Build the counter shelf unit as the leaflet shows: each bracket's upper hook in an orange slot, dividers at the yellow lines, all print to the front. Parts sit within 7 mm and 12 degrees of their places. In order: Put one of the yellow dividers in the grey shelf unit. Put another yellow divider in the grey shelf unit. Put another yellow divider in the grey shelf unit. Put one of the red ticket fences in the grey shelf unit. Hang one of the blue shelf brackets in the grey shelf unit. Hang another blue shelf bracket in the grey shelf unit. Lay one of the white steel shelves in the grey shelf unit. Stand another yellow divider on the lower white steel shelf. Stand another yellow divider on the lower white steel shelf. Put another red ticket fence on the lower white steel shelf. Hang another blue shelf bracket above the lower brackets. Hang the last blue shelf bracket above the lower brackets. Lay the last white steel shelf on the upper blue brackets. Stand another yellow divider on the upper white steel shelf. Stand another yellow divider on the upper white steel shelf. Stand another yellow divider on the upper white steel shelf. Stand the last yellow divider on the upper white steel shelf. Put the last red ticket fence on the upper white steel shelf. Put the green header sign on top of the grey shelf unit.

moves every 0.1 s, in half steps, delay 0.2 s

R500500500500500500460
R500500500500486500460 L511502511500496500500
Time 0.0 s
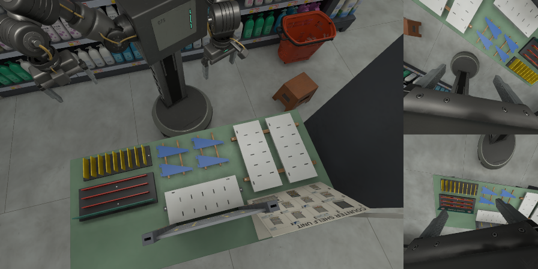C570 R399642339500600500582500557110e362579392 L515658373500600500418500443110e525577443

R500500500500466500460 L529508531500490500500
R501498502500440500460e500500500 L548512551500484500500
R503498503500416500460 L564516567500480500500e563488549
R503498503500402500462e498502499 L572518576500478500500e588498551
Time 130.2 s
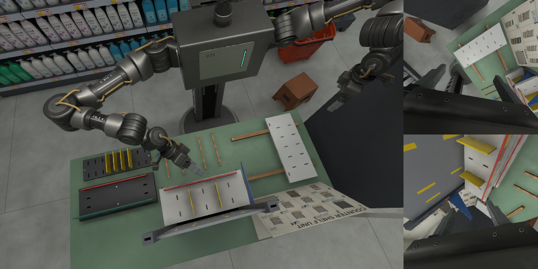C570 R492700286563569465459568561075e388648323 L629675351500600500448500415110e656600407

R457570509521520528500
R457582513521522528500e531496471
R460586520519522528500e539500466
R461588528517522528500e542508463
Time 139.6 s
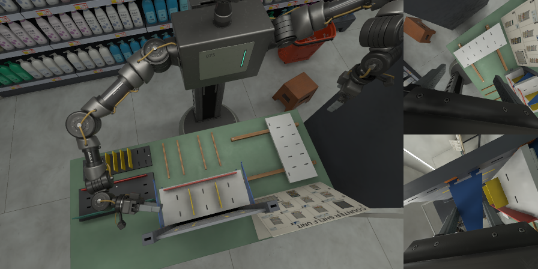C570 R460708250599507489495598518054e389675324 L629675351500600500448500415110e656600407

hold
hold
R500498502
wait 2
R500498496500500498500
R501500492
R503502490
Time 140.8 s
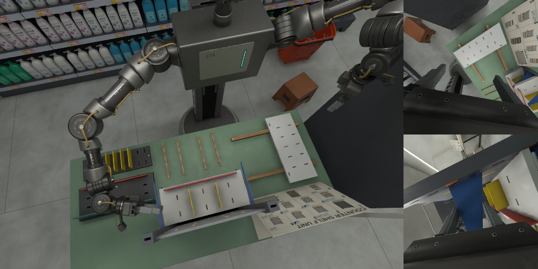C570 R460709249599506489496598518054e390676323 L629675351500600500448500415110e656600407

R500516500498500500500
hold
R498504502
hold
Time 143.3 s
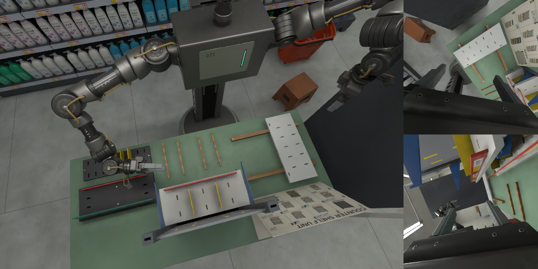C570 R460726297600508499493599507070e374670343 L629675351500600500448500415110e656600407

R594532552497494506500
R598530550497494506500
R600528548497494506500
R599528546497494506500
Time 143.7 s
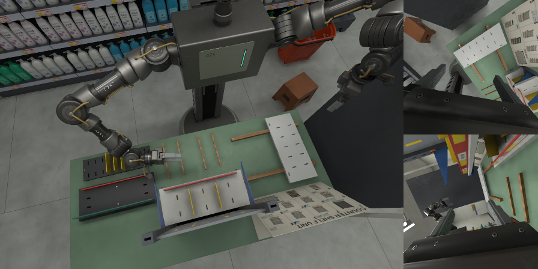C570 R480733309599512503488599504091e379675336 L629675351500600500448500415110e656600407

R601528544497496506500
R603526539497496506500
R603526537499496506500e571542446
R604526535499496506500e579542445
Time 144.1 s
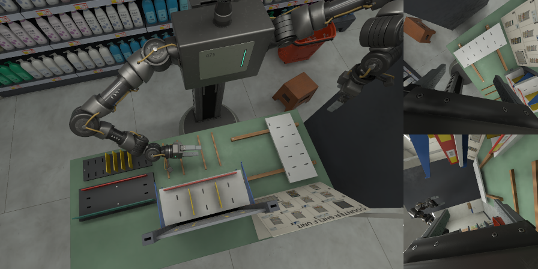C570 R501739318599516507484599501102e390683326 L629675351500600500448500415110e656600407

R602526535497496506500e583546453
R606526535497496506500e590550458
R606526531497496506500e594546462
R606526529499496506500e599544467
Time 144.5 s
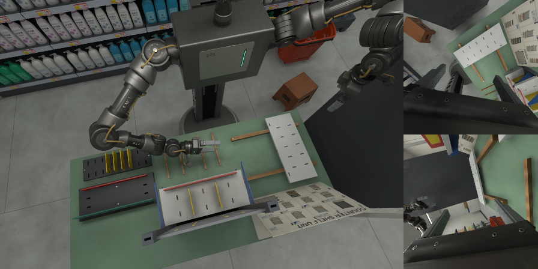C570 R523745326597520510480598499102e407693316 L629675351500600500448500415110e656600407

R605526525499496506500e602538471
R605524523499494506500e606534477
R609524521498494504500e609532482
R607526519498496504500e608528491
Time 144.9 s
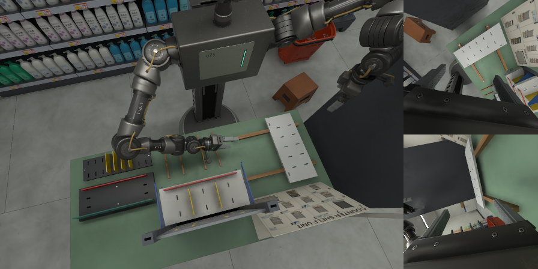C570 R546750332596524513476597497102e429701309 L629675351500600500448500415110e656600407

R606526515499496506500
R607526507499494506500
R609528502498494504500
R608530497498494502500
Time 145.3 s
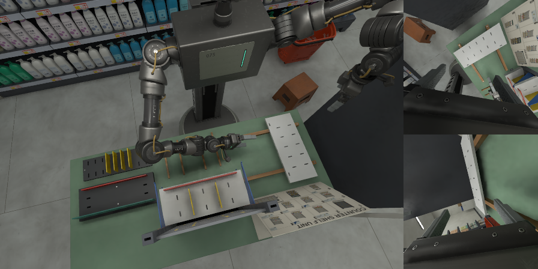C570 R568755335595527517473596495102e452707308 L629675351500600500448500415110e656600407

R604530493500494502500e607512519
R600532491500496502500e605512527
R582530495500498502500
R558524500500498500500
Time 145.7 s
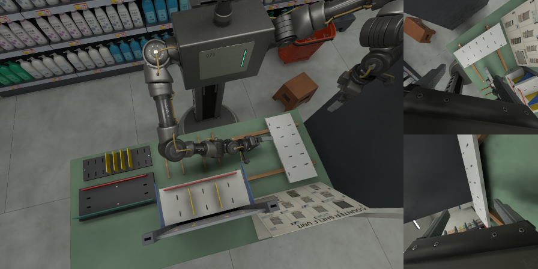C570 R591762335593529522472596494102e475710313 L629675351500600500448500415110e656600407

R534516502
hold
R502502500
hold
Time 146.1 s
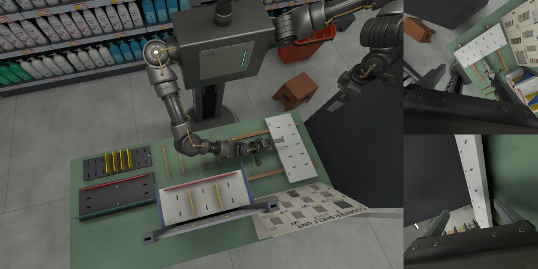C570 R603766335593529523472596493102e484712317 L629675351500600500448500415110e656600407

hold
R516510502
R535518504
R545516507
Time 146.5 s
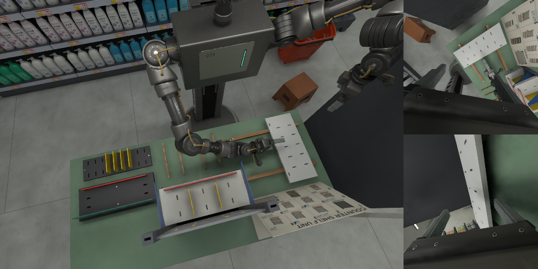C570 R603767335593529522472596493102e485713318 L629675351500600500448500415110e656600407

R547506509
R545502511
R537500508
R523498506
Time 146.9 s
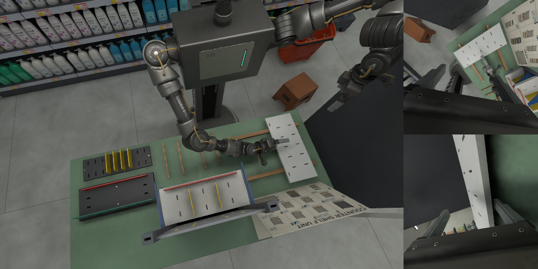C570 R612769336593529523472596493102e495715325 L629675351500600500448500415110e656600407

hold
R500498500
R498498500500502500460
R498498500500502500460
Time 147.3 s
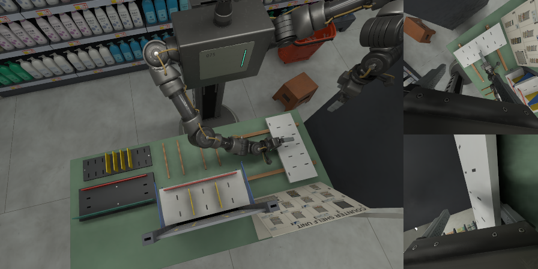C570 R616770337593529523472596493102e498715327 L629675351500600500448500415110e656600407

R500500500500500500460
R500500500500500500460
R500498500500500502460
R500498500500500502460
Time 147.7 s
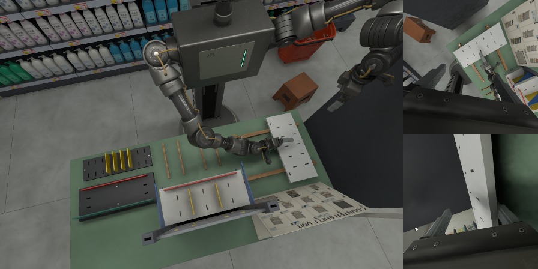C570 R616770337593529522472596493078e498715327 L629675351500600500448500415110e656600407

R500498500498500500460
R500498500498500500460
R498498500500500500472
hold
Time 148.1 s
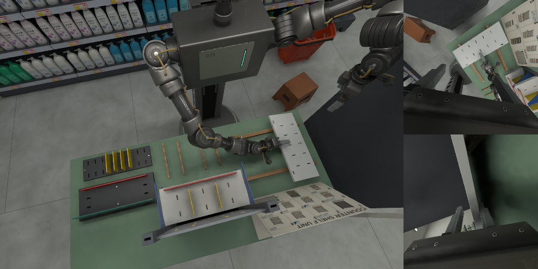C570 R616769337593529522471596493021e498715326 L629675351500600500448500415110e656600407

hold
hold
hold
R498498500 L500496500
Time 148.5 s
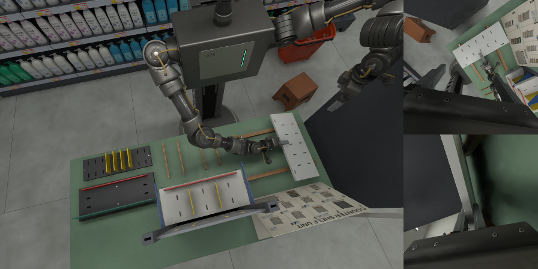C570 R616769337593528522473596494013e497715327 L629675351500600500448500415110e656600407

R500486500e504476496 L500484500e500484500
R500468500e504458496 L498466500e500466500
R500448500e502450496 L498452500e498454500
R498438502e495452494 L498444502e496452502
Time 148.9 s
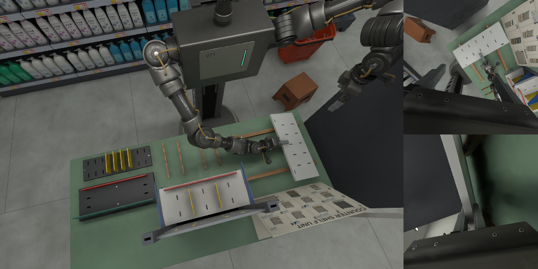C570 R616768337593530522470595493013e498711326 L630673351500600500448500415110e656596407

R498442500e495454494 L498448502e498454502
R500450500e498458500 L498456500e500458500
R500454500e498462502 L498460500e500460498
R500456500500500496500e498462504 L500462500e502460500
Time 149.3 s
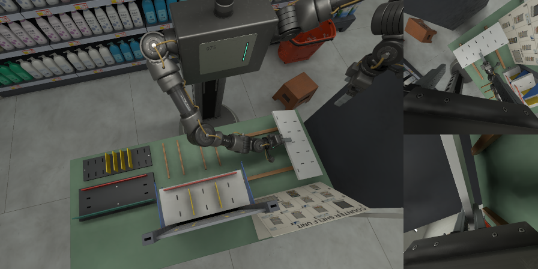C570 R616757337593531522470595493013e497700325 L629662351500600500448500415110e656587408

R500466500e503468510 L498470502e504464498
Re503486512 L498486502
hold
hold
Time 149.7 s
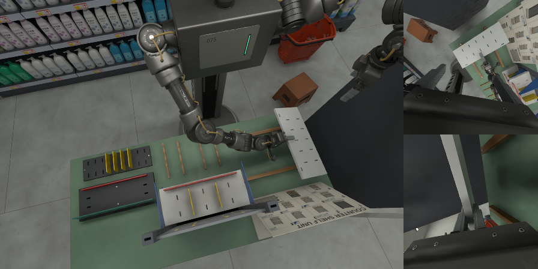C570 R616749337593530522471595493013e498694326 L629655351500600500448500415110e656580407

R500494500502500496500
R498496500
R492492503500500496500
R477478512495506492500
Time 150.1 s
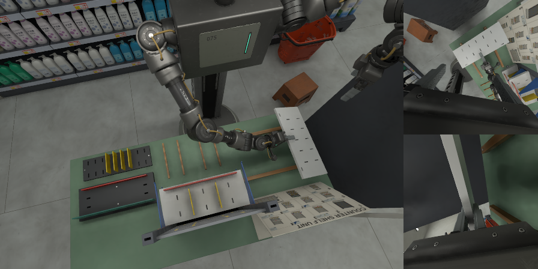C570 R616750337593530522471596494013e498694326 L630655351500600500448500415110e657580407

R460462520493512487500
R440442526490516481500
R426428524488520477500
R422418518486524477500 L496498500
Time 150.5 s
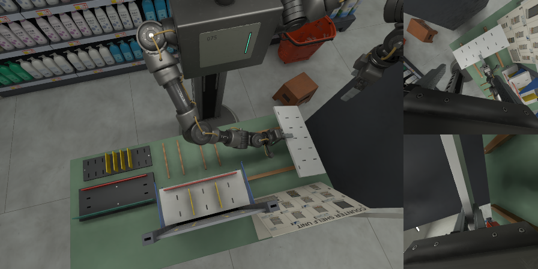C570 R611745340596526514475596491013e487696322 L630655351500600500448500415110e657580407

R422418508486524479500e427516492
R425414494486526479500
R424416482486528479500
R423416472488530481500
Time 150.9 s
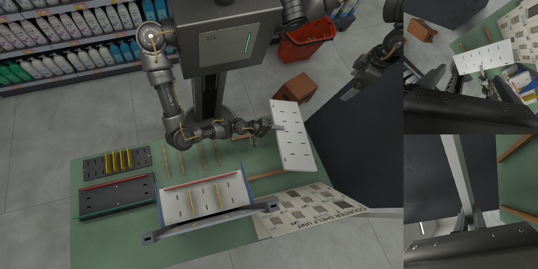C570 R594729342599513493486598483013e470700320 L629655351500600500448500415110e656580407

R420420466490532483500
R417426459490534485500e446528524
R415434453492534485500e450526525
R412438445497534486500
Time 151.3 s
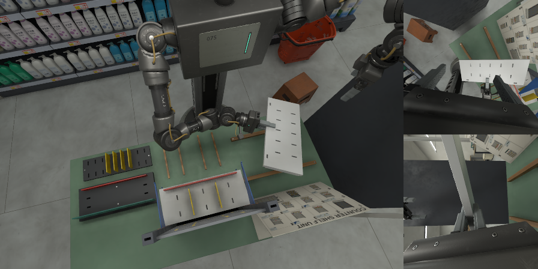C570 R577713336595502469491597478013e457706324 L629655351500600500448500415110e656580407

R411446443499534486500
R409454441499536488500
R407462441501536488500e450538558
R405468438505536487500e444544576
